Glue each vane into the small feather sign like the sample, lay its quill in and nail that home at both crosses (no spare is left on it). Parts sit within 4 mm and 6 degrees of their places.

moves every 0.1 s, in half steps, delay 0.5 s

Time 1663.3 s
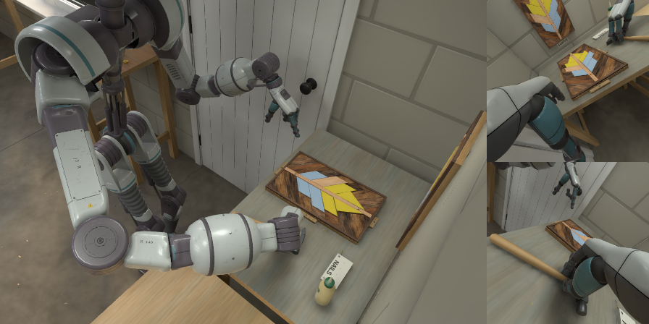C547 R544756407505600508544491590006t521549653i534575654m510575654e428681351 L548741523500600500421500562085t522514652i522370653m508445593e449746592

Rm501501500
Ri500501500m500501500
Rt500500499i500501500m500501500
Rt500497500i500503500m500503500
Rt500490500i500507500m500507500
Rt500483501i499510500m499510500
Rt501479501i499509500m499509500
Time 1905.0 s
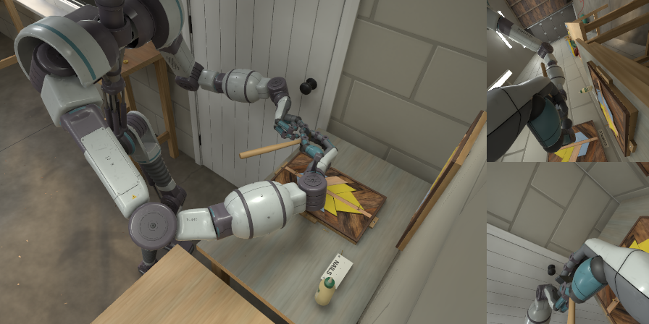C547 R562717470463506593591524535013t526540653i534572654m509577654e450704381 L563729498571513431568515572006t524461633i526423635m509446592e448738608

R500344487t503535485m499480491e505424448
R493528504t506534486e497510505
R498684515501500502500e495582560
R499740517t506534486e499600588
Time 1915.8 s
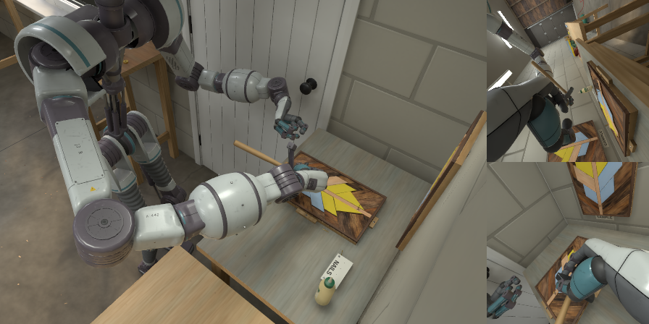C547 R557719440496565576595526484010t535542652i533573654m507572653e434659347 L563729498571513431568515572006t524461633i526423635m509446592e448738607

R492530459465514502500e504498501
R492536461467514501500e507504504
R492542461467514501500t499532486e510510505
R494542460467514501500e513512509
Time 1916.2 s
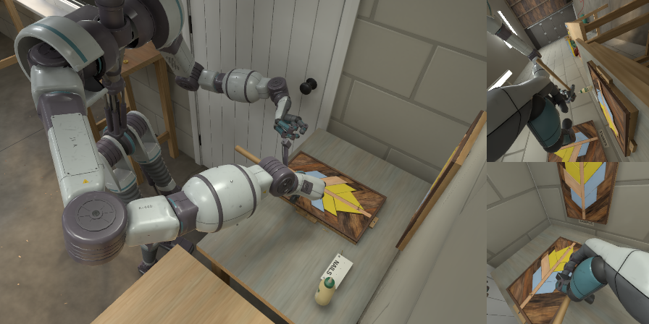C547 R556725429503581559593520469009t535542652i533573654m508571653e433653346 L563729498571513431568515572006t524461633i526423635m509446592e448738608

R493546462467514501500e518514511
R494544464469512501500t498533486e520514513
R495536470473510502500e518514511
R496530478482508501500e515514510
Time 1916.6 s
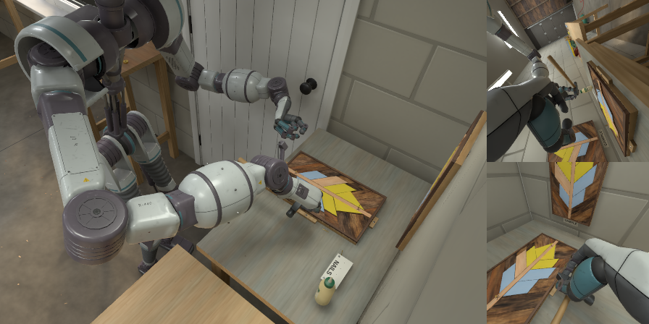C547 R555732419509593537589510455009t535542652i532573654m508571652e434654346 L563729498571513431568515572006t524461633i526423635m509446592e448738608

R497534490490504503500t497533486m500491496e511516509
R497544497497502503500e509522508
R500544500e507522508
R500540500e504520507
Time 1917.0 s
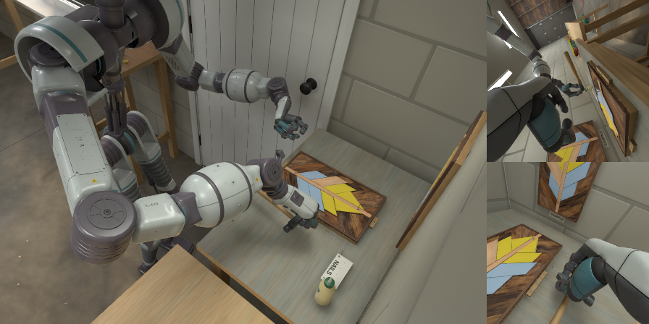C547 R554741410512598514584497446009t535542652i532572654m508570652e437657348 L563729498571513431568515572006t524461633i526423635m509446592e448738608

R500526500t496532486i499484494m500492496e502512506
R496520501e501508504
R500512500e501506502
R500510500t496531487e501506502
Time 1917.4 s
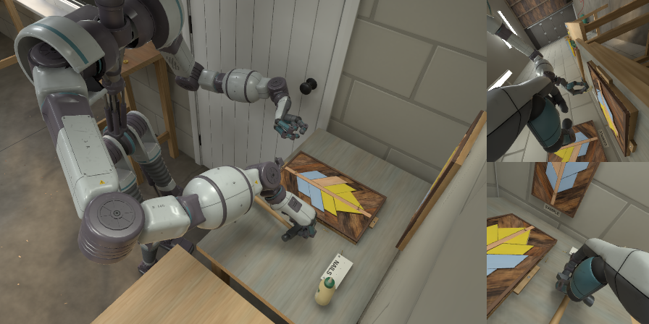C547 R554750408512599507582494444009t535542652i532573654m508570652e439662350 L563729498571513431568515572006t524461633i526423635m509446592e448738608

Re500504500
Rt495530488i497484494
hold
hold
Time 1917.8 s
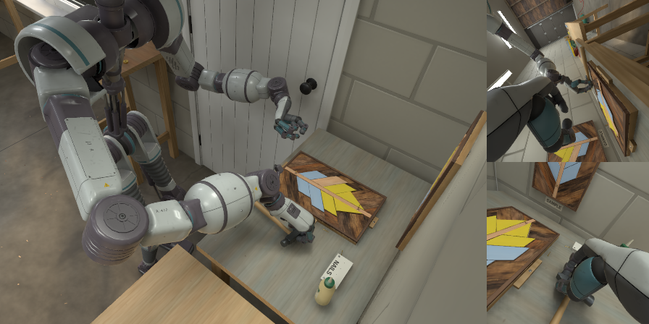C547 R554755407512599507582494444009t536542652i533573654m508571652e439664351 L563729498571513431568515572006t524461633i526423635m509446592e448738608

R500502500
R500506500500500500500t496522492i498488496m500494497
Rt498508498i500496499m500498499
Rt500499500i500501500m500499500
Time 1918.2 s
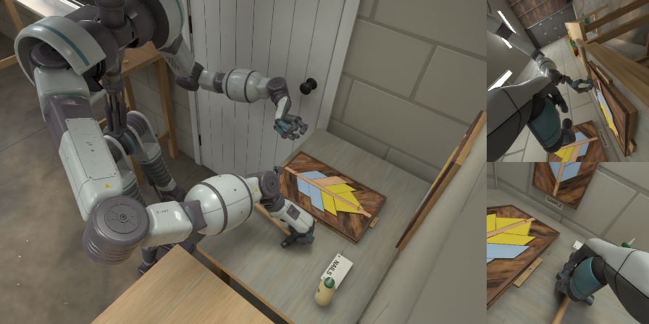C547 R554756407512599507582494444009t535542652i533573654m508571652e439665351 L563729498571513431568515572006t524461633i526423635m509446592e448738608

Rm500501500
Rt500499500
Ri500501500m500501500
Rt500497500i500503500m500503500
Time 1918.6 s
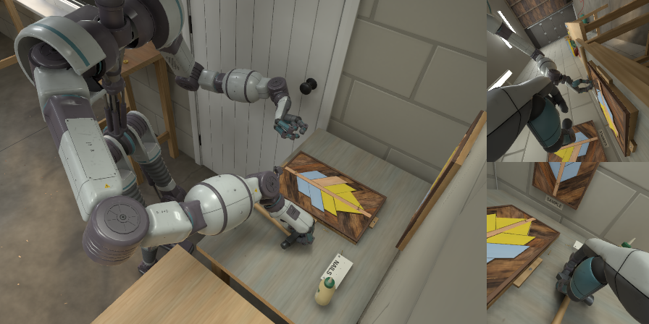C547 R554757407512599507582494444010t535542652i533573654m508572653e439665351 L563729498571513431568515572006t524461633i526423635m509446592e448738608

Rt495492501i500507500m500509501
Rt490487501i500510500m500515501
Rt487482500i500511500m501519501
Rt485483500m501511501
Rt487487500m501502501
